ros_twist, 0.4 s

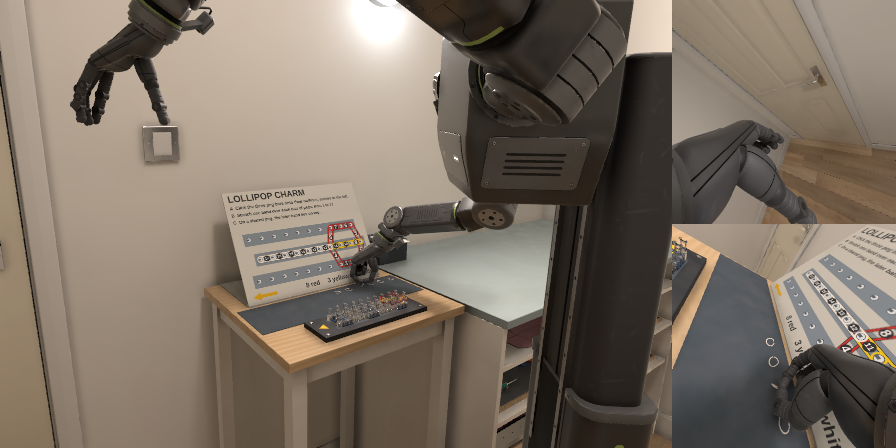R 253 -526 11, -1 7 -100, 100 3 0, 0, tips 15 35 91, 17 43 92, 6 36 55, -8 34 50, -18 34 45. L 568 70 461, 0 0 -100, -100 0 0, 81, tips 13 10 103, 18 -89 104, 3 -89 105, -11 -90 102, -24 -88 86. Base. Camera 238 682 466, 7 -97 -23, -100 -8 1

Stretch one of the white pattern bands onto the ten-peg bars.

right_twist: {linear: {x: 0.010, y: 0.000, z: -0.007}, angular: {x: 0.00, y: 0.00, z: 0.00}}
right_gripper: {position: 0.000}
right_thumb: {thumb_x: 0.000, thumb_y: 0.000, thumb_z: 0.000}
right_index: {index_x: 0.000, index_y: 0.000, index_z: 0.000}
right_middle: {middle_x: 0.000, middle_y: 0.003, middle_z: -0.003}
right_ring: {ring_x: 0.000, ring_y: 0.000, ring_z: 0.000}
right_little: {little_x: 0.000, little_y: 0.000, little_z: 0.000}
left_twist: {linear: {x: 0.000, y: 0.000, z: 0.000}, angular: {x: 0.00, y: 0.00, z: 0.00}}
left_gripper: {position: 0.081}
left_thumb: {thumb_x: 0.000, thumb_y: 0.000, thumb_z: 0.000}
left_index: {index_x: 0.000, index_y: 0.000, index_z: 0.000}
left_middle: {middle_x: 0.000, middle_y: 0.000, middle_z: 0.000}
left_ring: {ring_x: 0.000, ring_y: 0.000, ring_z: 0.000}
left_little: {little_x: 0.000, little_y: 0.000, little_z: 0.000}
cmd_vel: {linear: {x: 0.000, y: 0.000}, angular: {z: 0.000}}
